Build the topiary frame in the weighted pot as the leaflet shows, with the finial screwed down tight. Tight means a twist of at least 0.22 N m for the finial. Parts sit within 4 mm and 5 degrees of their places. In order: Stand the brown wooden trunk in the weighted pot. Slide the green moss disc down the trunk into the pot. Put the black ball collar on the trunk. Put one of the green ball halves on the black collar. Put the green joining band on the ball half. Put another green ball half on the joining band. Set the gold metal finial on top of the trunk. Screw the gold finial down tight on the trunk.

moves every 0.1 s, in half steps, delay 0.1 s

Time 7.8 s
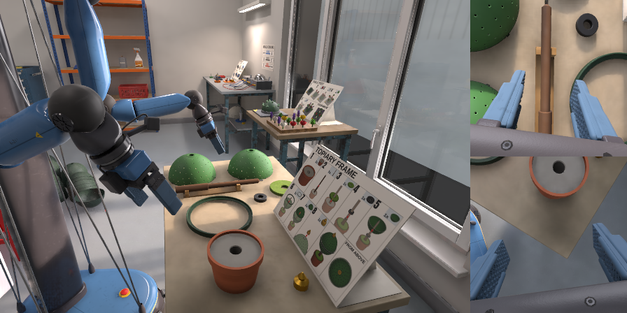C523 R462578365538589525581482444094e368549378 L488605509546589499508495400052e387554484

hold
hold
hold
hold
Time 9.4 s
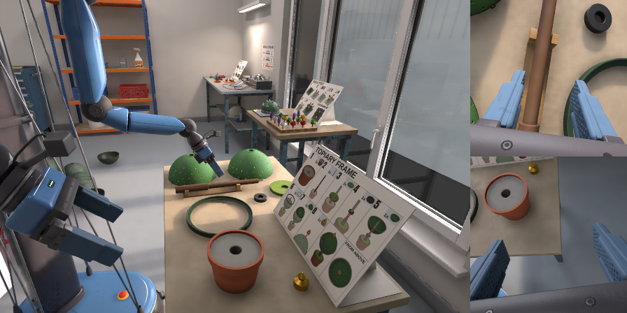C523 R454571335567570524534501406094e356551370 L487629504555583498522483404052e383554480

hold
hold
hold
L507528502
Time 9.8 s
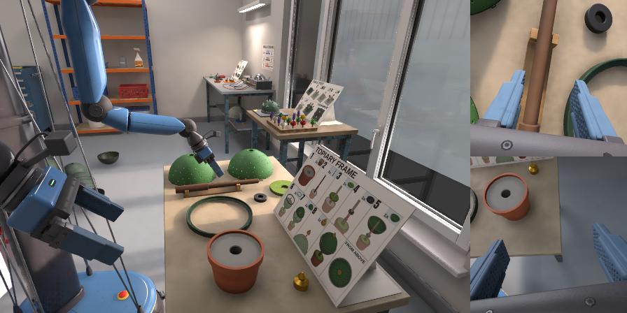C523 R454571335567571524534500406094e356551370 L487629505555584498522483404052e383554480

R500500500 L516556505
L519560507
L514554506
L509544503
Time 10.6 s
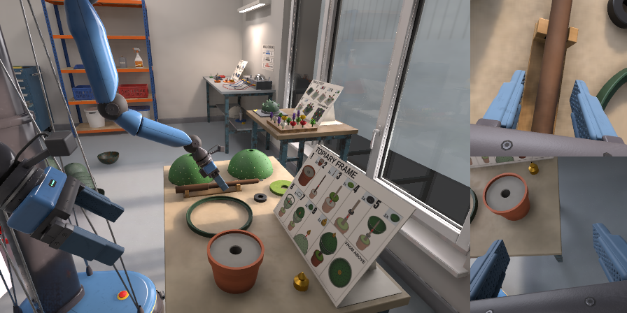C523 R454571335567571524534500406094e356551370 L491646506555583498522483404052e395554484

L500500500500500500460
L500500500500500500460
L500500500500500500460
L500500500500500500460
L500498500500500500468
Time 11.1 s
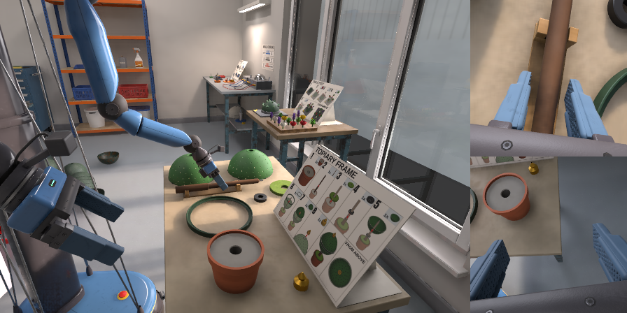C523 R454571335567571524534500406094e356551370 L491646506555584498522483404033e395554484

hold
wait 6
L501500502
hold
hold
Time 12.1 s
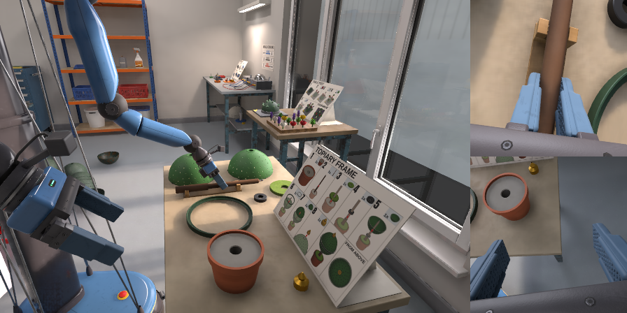C523 R454571335567571524534500406094e356551370 L491645506555584498522483404021e395554484

hold
L500494500
L500486500
L500476500
L500468500
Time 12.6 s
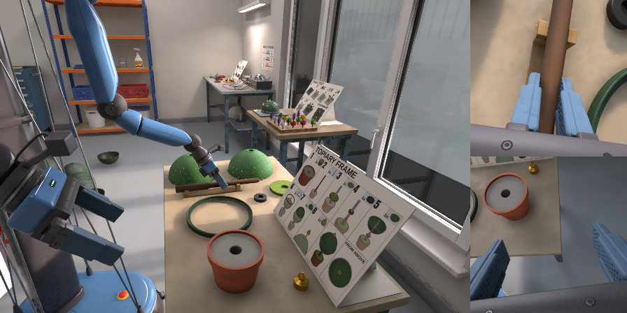C523 R454571335567571524534500406094e356551370 L491644506555583498522483404021e394554484

R501498502 L502456493497502499500
R504498505501500497500 L507446483495506497500
R508498512501498496500 L518440463488510495500
R510498518501498496500 L524438444483516493500
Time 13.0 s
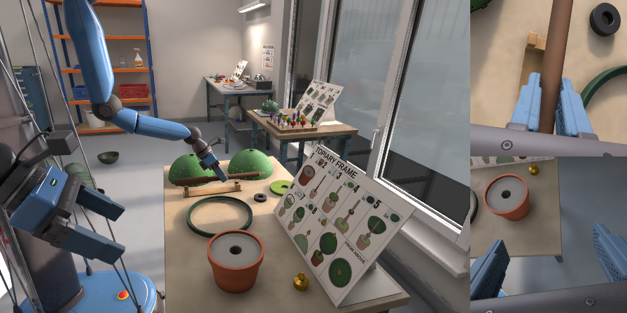C523 R455571336567570524534500406094e356551370 L492635504556583495520481404021e390554482

R513498521503498495500 L531434432480520490500
R516496524504498492500 L533430425477522488500
R514496525502496493500 L530428423477524488500
R514496525502496493500 L528426422479524486500
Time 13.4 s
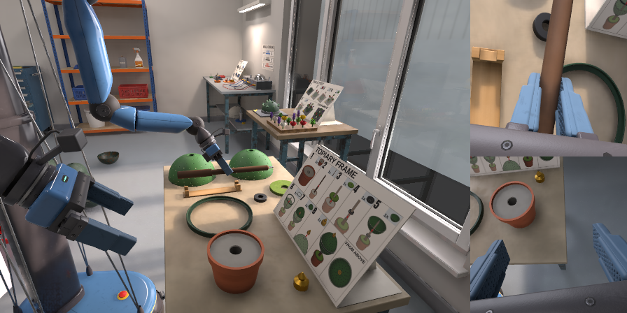C523 R458570340570567527536500407094e355551372 L498620490559577476505467406021e389554482

R514496523502498493500 L526424423479524486500
R514496523502498493500 L525422425479524486500
R514494525504496492500 L523420426479524486500
R514496523505496494500 L519420427479524486500
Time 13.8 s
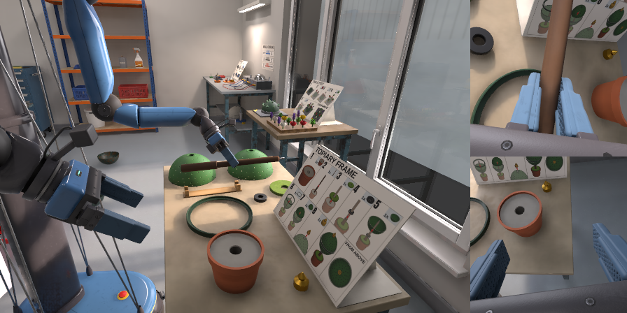C523 R461570346572563529538500407094e355552373 L504604473560565454485453413021e391554482

R514496523503498495500 L517418428478524484500
R514496525502498493500 L515416428476522484500
R512496526502498493500 L512414431477522486500
R512494524502498493500 L511416434479522486500
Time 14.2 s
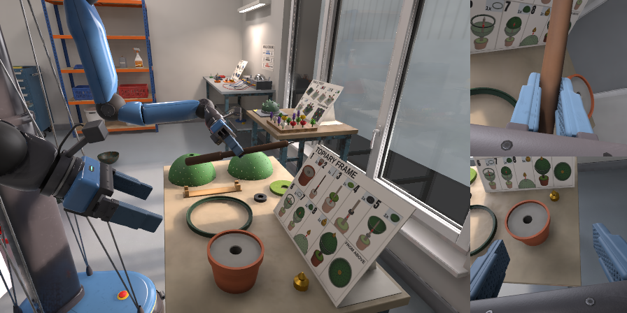C523 R464569351574559532540500408094e355552374 L507586457557550434465443426021e395554482

R510494520503498495500 L508428445482518489500
R509496514503498497500 L503446457487514492500
R504498507 L503468476492508494500
hold
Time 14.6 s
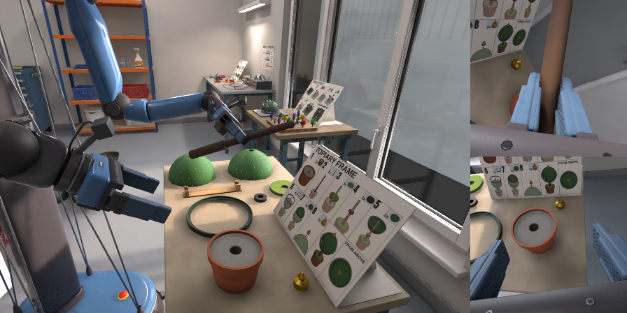C523 R467568355576555535541500409094e355552375 L509571444550536421450438440021e400553482

hold
hold
hold
hold
R500502500 L500502500
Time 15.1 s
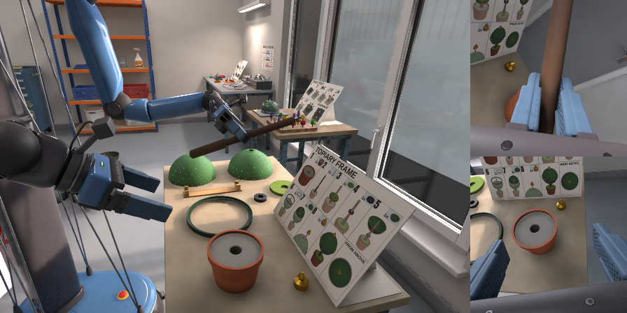C523 R467568356576555535541500409094e355552375 L509569443550534420449437441021e400553482

R500510500e500510500 L498510501e500510500
R501520502e500524500 L498520501e500522500
R501530502e500534500 L500530500e502534499
R500540500e498540501 L500538500e502538499
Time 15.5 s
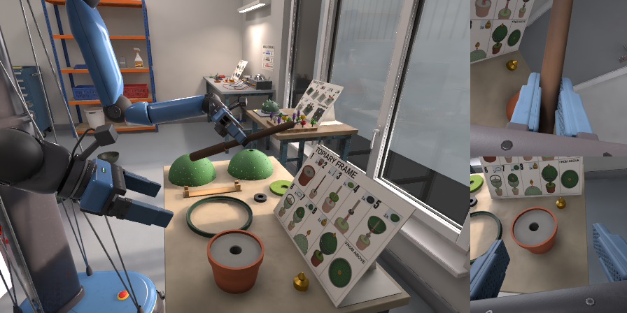C523 R467571356576555535541501409094e355554375 L509573443550534420449437441021e400555482

R499548498e498542501 L500548500e500540500
R497550499e496542501 L500550500e500540500
R498544501e498540501 L500542500e500540500
R500538500e500540500 L498538501e500540500
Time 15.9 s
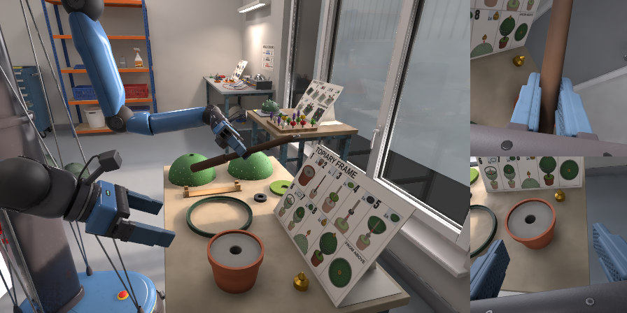C523 R467582356576555535541501409094e354563376 L509584443550534420449437441021e400564482

R500538500e500540500 L498538501e500540500
R500538500e500540500 L500536500e502540499
R500538500e498540501 L500538500e502540499
R500538500e498540501 L500540500e502540499
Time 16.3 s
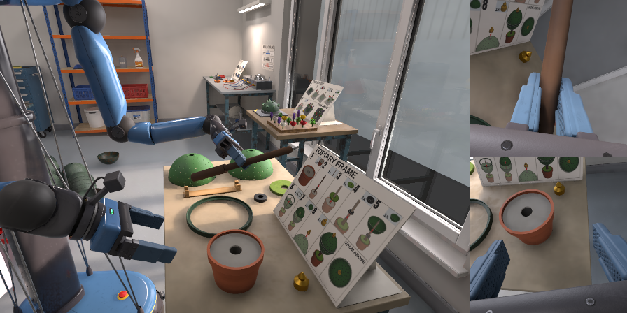C523 R467591356576555535541501409094e354572376 L509592443550534420449437441021e400573482

R498538501e498540501 L498538501e500540500
R498538501e498540501 L498536501e500540500
R500538500e500540500 L500538500e502540499
R500540500e500540500 L500540500e502540499
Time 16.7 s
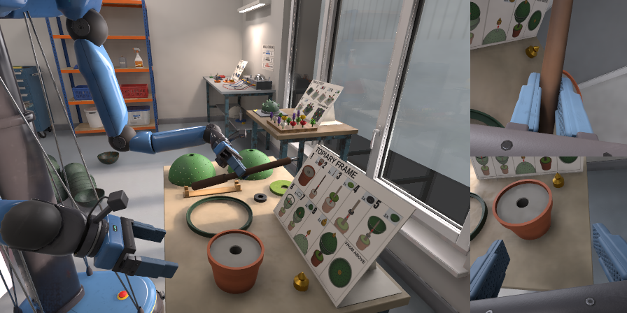C523 R467600356576555535541500409094e354581376 L509601443550534420449437441021e400582482

R500540500e500540500 L500538500e502540499
R500538500e500540500 L500536500e500540500
R500538500e500540500 L498538501e500540500
R498536501e500540500 L498538501e500540500
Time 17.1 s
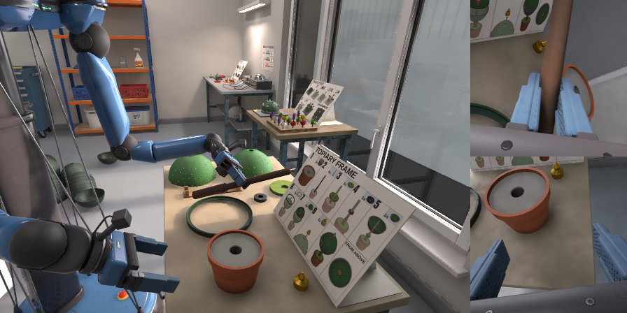C523 R467609356576555535541501409094e354590376 L509610443550534420449437441021e400591482

R498534501e500540500 L500534500e502540499
R500528500e502540499 L500526500e502540499
R500518500e502528499 L500516500e502528499
L500506500
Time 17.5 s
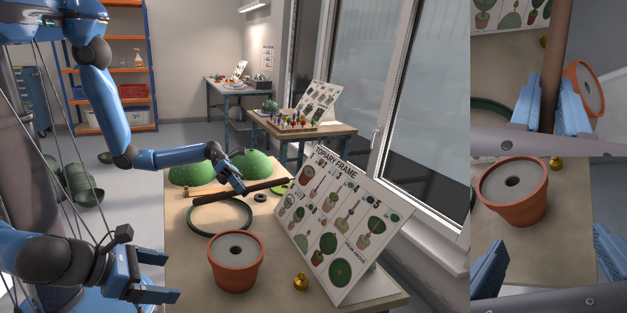C523 R467616356576555535541501409094e355599375 L509617443550534420449437441021e400600482

hold
hold
R500502500 L498502501
hold
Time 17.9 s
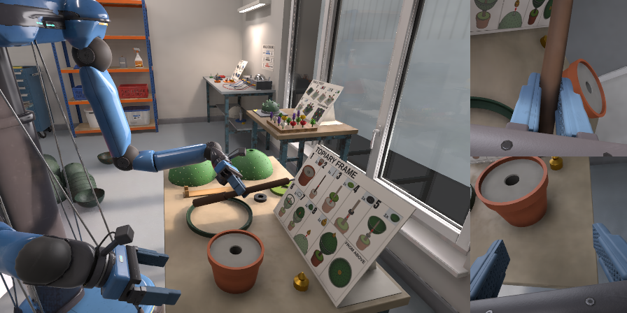C523 R467616356576555535541500409094e355600375 L509618443550534420449437441021e400601482

R501500502499500498500 L499496496499502498500
R502498508 L500476479496506487500
R507496517501498496500 L501452458490510474500
R512496524504496492500 L501432437484516463500
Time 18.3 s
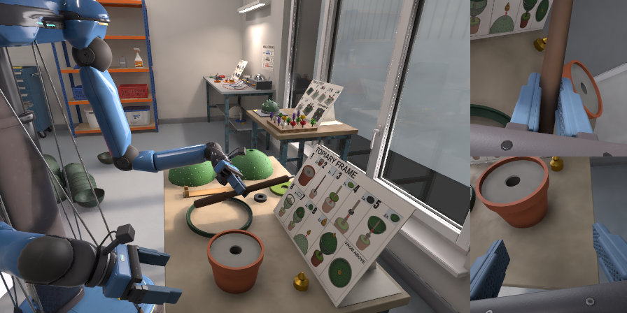C523 R467616357577554535541500409094e354600376 L509614440549528418442440445021e400601482

R515496529504498492500 L499418423482520455500
R516494531504498492500 L496410420482518451500
R516494531504498492500 L495408424482516451500
R514494531504496492500 L494404428482516451500
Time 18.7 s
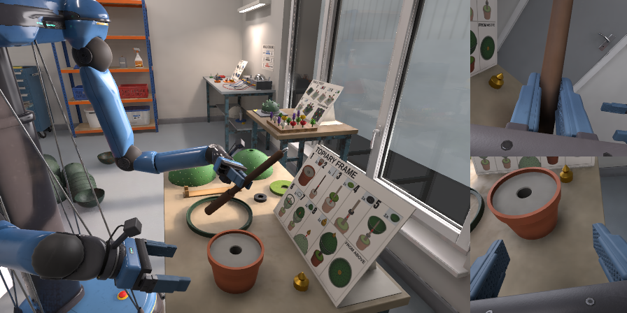C523 R471615363579549538543500410094e354601377 L509596423543501410418458461021e403601481

R514494531504496492500 L495402430484514448500
R514494531504498492500 L492408427480510450500
R515494533504498492500 L486416423477510453500
R514492531504498492500 L479436414471508461500
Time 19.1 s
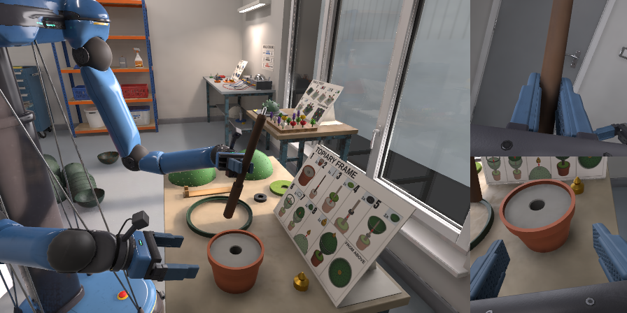C523 R474614370581543541545500411094e354601378 L507575407529473408404488473021e411599477

R513492529504498492500 L476460409468506470500
R509496522502498493500 L478492425474502485500
R506496513 L484514448484500497500
R502498508501500497500 L488526470490500501500
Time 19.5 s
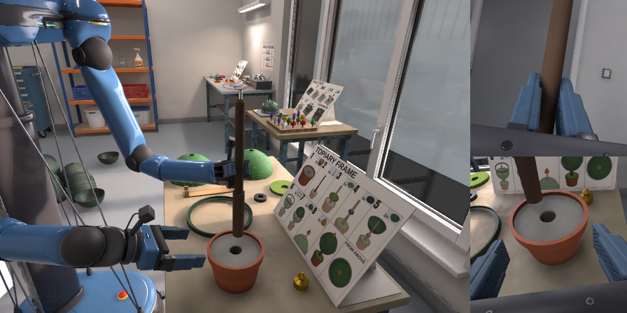C523 R477613376582538543547499412094e355601379 L503569389519450415403501478021e417596470

R501498504 L493524485
L498514494
L499504498
hold
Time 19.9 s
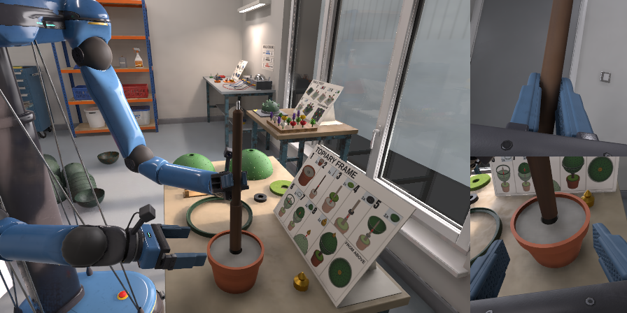C523 R477612377582537543546500411094e355601379 L502573386519448417403499478021e418596467

hold
hold
L500498500497500499500
R499498503
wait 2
